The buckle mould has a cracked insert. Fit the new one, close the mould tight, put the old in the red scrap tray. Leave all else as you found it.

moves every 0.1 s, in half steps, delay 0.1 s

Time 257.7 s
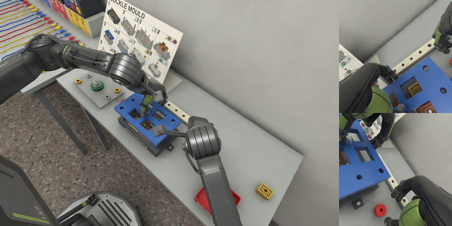C555 R522640323500600500521500598041t515519624i523575625m506575625r490540566l478540559e535616228 L490635348489599488433483428065t515493625i524413625m507413625r490457556l478458551e410596370

R498480499 L460492529
R493464502500502500500 L449492538
R474460514500510500500 L439494546e433494520
R452468527500518500500 L433494551
R435482537500526500500 L430492554
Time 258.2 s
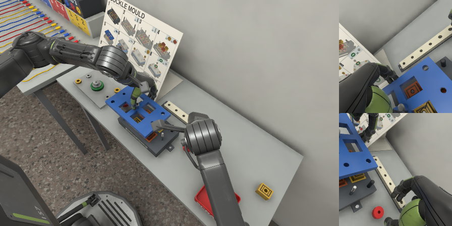C555 R519634325500600500526500597041t515519624i523575625m506575625r490540566l478540559e535614235 L477635358489599488433483428065t515493625i524413625m507413625r490457556l478458551e393596375

R424492545498530499500 L430492554500500500500
R420498545498532499500 L431492552
R418498545500532500500 L431494552
R418498545500534500500e467470595 L433492553
R423500544500532500500e468442591 L436492549
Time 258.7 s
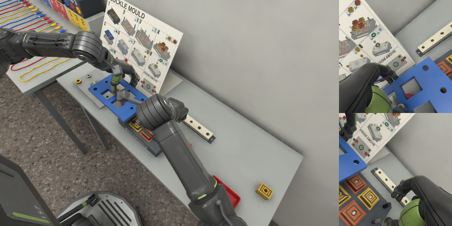C555 R498633337500600500552500585041t515519624i523575625m506575625r490540566l478540559e528612260 L459635373489599488433484428065t515493625i524413625m507413625r490457556l478458551e370597376

R435510537500528500500e474446570 L441492545
R450522526500522500500e474460553 L449492536
R474530514e487472528 L464492528500500500500
R491532502e501484504 L477492519
R501520496501500502500e505494495 L488492507
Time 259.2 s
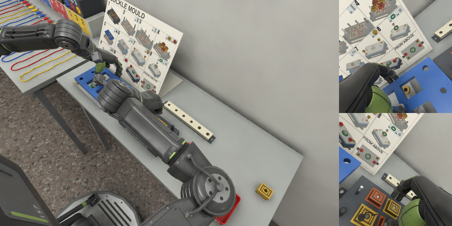C555 R485638345501600500567500574041t515519624i523575625m506575625r490540566l478540559e523602272 L445634384490599488432485428065t515493625i524413625m507413625r490457556l478458551e357595373

hold
hold
hold
hold
hold
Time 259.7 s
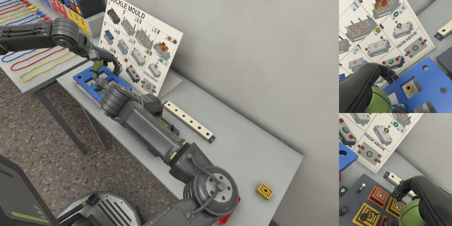C555 R485640345500600500567500574041t515519624i523575625m506575625r490540566l478540559e523601271 L444634385490599488432485428065t515493625i524413625m507413625r490457556l478458551e356595373

L501494496
L502492494
L502492494
hold
hold
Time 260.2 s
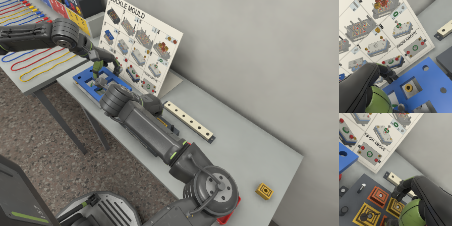C555 R485640345500600500567500574041t515519624i523575625m506575625r490540566l478540559e523602271 L444634384490599488433485428065t515493625i524413625m507413625r490457556l478458551e357595373

R486504496
R472510497e487494517
R462514496e483482525
R460514496
R468520496500502500500
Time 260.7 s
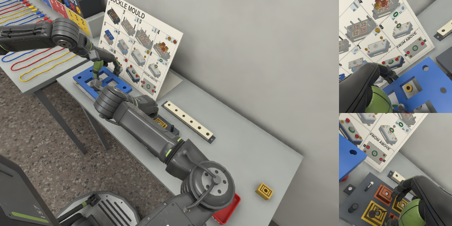C555 R479643345500600500567500574041t515519624i523575625m506575625r490540566l478540559e520600275 L444634384490599488432484428065t515493625i524413625m507413625r490457556l478458551e357595373

R478524496t500504500i500496500m500495500
R489528495
R497524497t500504500m500495500
R501514498t500504500i500496500m500495500
Rm500501500
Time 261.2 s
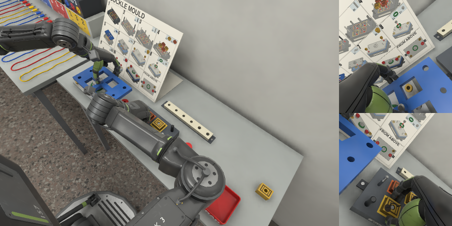C555 R475649344500600500568500573034t515522624i523571625m506571625r490540566l478540559e518603277 L444634384490599488433485428065t515493625i524413625m507413625r490457556l478458551e357595373

Rt500504500i500497500m500502500
Rt500502500i500499500m500498500
R499502496t501510498i500496499m500494499r500500498l501500499
R499500496t502517495i499492498m500490497r500500497l501500497
R499490496t502520494i499490497m499489496
R499478496t502520494i499489497m499488496r500500497l500500497
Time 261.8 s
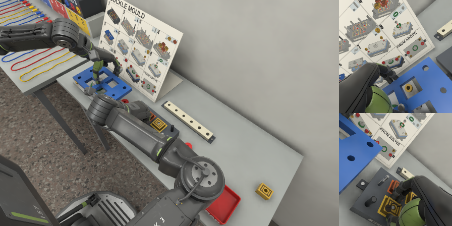C555 R475649344500600500568500573027t515527624i524569625m507569625r490540564l479540557e518603277 L445634384490599488433484428065t515493625i524413625m507413625r490457556l478458551e357595373

R499466496r500500497
R499460496i499490498r500500497l500500498
R501450498r500500497l501501498e500464506
R501442498e503450505
R501446498t501520494r500501497l500501498e501454504
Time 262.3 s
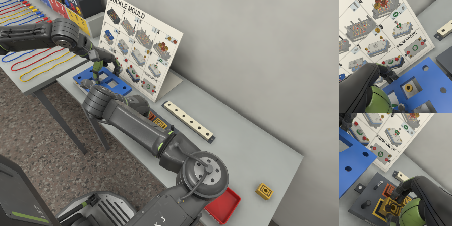C555 R475640344500600500568500574027t516526624i524568625m506568625r490540560l479540554e519598277 L444634384490599488433485428065t515493625i524413625m507413625r490457556l478458551e357595373

R501458498
R501476498
Rr499501499l500501498
hold
hold
R513494483m500489496r500501499
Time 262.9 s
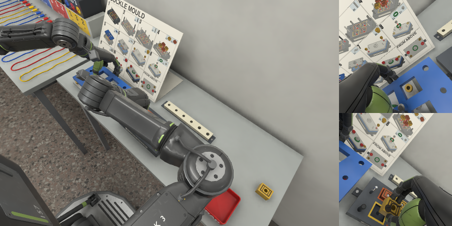C555 R475634344500600500568500573027t515526624i524568625m506568625r490541557l478542551e519591278 L444634384490599488433485428065t515493625i524413625m507413625r490457556l478458551e357595373

R529494466
R550496449
R564496436
R570496427
R573496424
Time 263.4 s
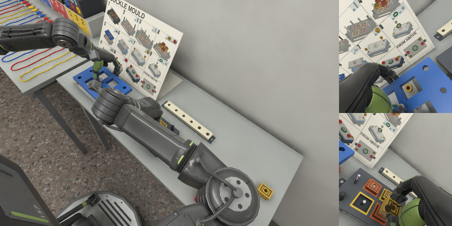C555 R489633331500600500568500573027t515526624i524568625m507568625r490542556l478542551e530591262 L445634384490599488432485428065t515493625i524413625m507413625r490457556l478458551e357595373

R573496424
R573496424
R573496424
R573496424
R573496424
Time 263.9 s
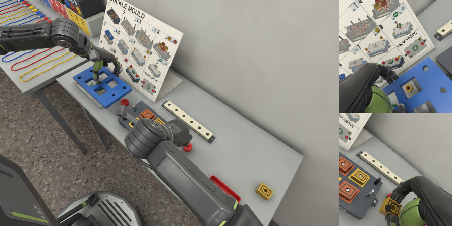C555 R509633312500600500568500573027t515526624i524568625m507568625r490542556l478542551e540591232 L445634384490599488432485428065t515493625i524413625m507413625r490457556l478458551e356595373

R575496424501500498500
R575496424
R573496426
R573496426
R573496426
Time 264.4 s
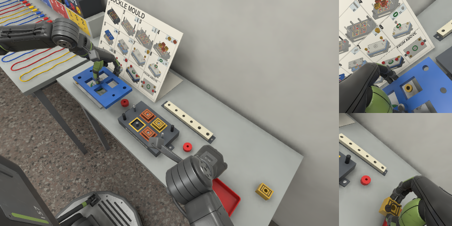C555 R529633292500600500568500574027t515526624i524568625m507568625r490542556l478542551e537590200 L445634384490599488433485428065t515493625i524413625m507413625r490457556l478458551e356595373

R567504431
R559516439
R539536461
R517552482
R503552495
